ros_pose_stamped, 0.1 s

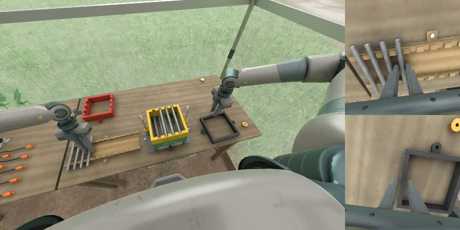R 478 -385 57, 0 -1 -100, -100 -5 0, 28. L 432 375 25, -34 0 -94, 0 -100 0, 19. Base. Camera 124 -18 655, 55 -14 -82, -25 -97 0
right_pose: {position: {x: 0.4779, y: -0.3851, z: 0.0574}, orientation: {x: 0.725, y: -0.689, z: 0.002, w: 0.002}}
right_gripper: {position: 0.0278}
left_pose: {position: {x: 0.4323, y: 0.3751, z: 0.0255}, orientation: {x: 0.985, y: 0.000, z: -0.175, w: 0.001}}
left_gripper: {position: 0.0186}
base: {forward: 0.0000, left: 0.0000, turn_left: 0.000}

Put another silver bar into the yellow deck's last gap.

right_pose: {position: {x: 0.4782, y: -0.3853, z: 0.0570}, orientation: {x: 0.725, y: -0.689, z: 0.002, w: 0.002}}
left_pose: {position: {x: 0.4322, y: 0.3746, z: 0.0257}, orientation: {x: 0.985, y: 0.000, z: -0.175, w: 0.000}}
left_gripper: {position: 0.0000}
base: {forward: 0.0000, left: -0.0001, turn_left: 0.000}
